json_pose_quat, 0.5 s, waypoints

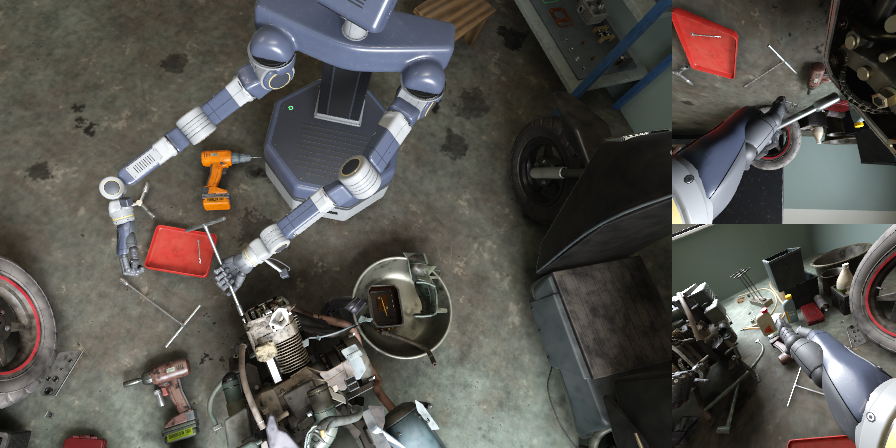R 624 -458 347, 25 78 -58, 95 -32 -2, 0, tips 64 96 80, 23 80 105, 5 84 111, -13 78 106, -31 69 91. L 690 -252 365, 86 -49 12, 13 44 89, 0, tips 54 -100 78, 23 -47 56, 5 -45 53, -12 -42 47, -30 -42 44. Base. Camera 930 -4 1641, -38 4 -92, -16 98 11
{"right": {"position": [0.624, -0.458, 0.347], "rotation": [0.277, -0.723, -0.515, -0.367], "gripper": 0.000, "thumb": [0.064, 0.096, 0.080], "index": [0.023, 0.080, 0.105], "middle": [0.005, 0.084, 0.111], "ring": [-0.013, 0.078, 0.106], "little": [-0.031, 0.069, 0.091]}, "left": {"position": [0.690, -0.252, 0.365], "rotation": [0.715, 0.482, 0.457, 0.218], "gripper": 0.000, "thumb": [0.054, -0.100, 0.078], "index": [0.023, -0.047, 0.056], "middle": [0.005, -0.045, 0.053], "ring": [-0.012, -0.042, 0.047], "little": [-0.030, -0.042, 0.044]}, "base": [0.000, 0.000, 0.000]}

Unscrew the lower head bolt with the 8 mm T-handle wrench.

{"right": {"index": [0.023, 0.080, 0.104], "ring": [-0.013, 0.078, 0.105], "little": [-0.032, 0.069, 0.091]}, "left": {"position": [0.688, -0.255, 0.367], "rotation": [0.715, 0.484, 0.458, 0.212], "index": [0.023, -0.049, 0.055], "middle": [0.005, -0.048, 0.052], "ring": [-0.013, -0.045, 0.046], "little": [-0.030, -0.044, 0.043]}, "base": [0.000, 0.000, 0.001]}
